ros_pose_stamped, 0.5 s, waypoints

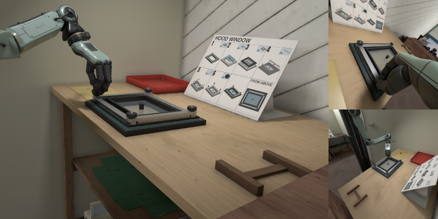R 523 146 66, 2 0 -100, 56 -83 1, 5, tips 24 46 146, 28 63 147, 5 76 151, -16 66 146. Base. Camera 217 -880 283, 47 84 -26, 88 -48 5
pose: {position: {x: 0.5229, y: 0.1457, z: 0.0663}, orientation: {x: 0.956, y: 0.294, z: 0.010, w: 0.001}}
gripper: {position: 0.0046}
thumb: {thumb_x: 0.0238, thumb_y: 0.0459, thumb_z: 0.1465}
index: {index_x: 0.0277, index_y: 0.0627, index_z: 0.1474}
middle: {middle_x: 0.0054, middle_y: 0.0764, middle_z: 0.1513}
ring: {ring_x: -0.0160, ring_y: 0.0659, ring_z: 0.1456}
base: {forward: 0.0000, left: 0.0000, turn_left: 0.000}

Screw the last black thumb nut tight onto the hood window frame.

pose: {position: {x: 0.5242, y: 0.1459, z: 0.0676}, orientation: {x: 0.956, y: 0.295, z: 0.016, w: 0.001}}
gripper: {position: 0.0000}
thumb: {thumb_x: 0.0215, thumb_y: 0.0599, thumb_z: 0.1415}
index: {index_x: 0.0265, index_y: 0.0569, index_z: 0.1452}
middle: {middle_x: 0.0052, middle_y: 0.0636, middle_z: 0.1467}
ring: {ring_x: -0.0160, ring_y: 0.0639, ring_z: 0.1456}
